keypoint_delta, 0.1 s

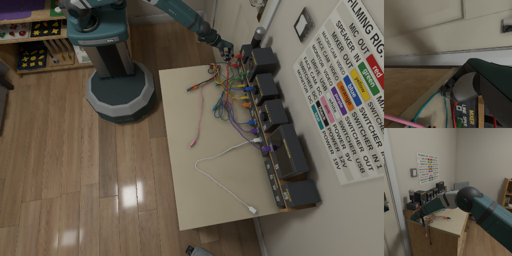R 235 982 800, 27 81 -52, 89 0 46, 0, tips 13 44 124, 16 53 126, 7 45 63. Base. Camera 996, 3 92 38, 100 -4 0

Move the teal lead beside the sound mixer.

R499496499495501498503501502t503505497i502491496m500499503
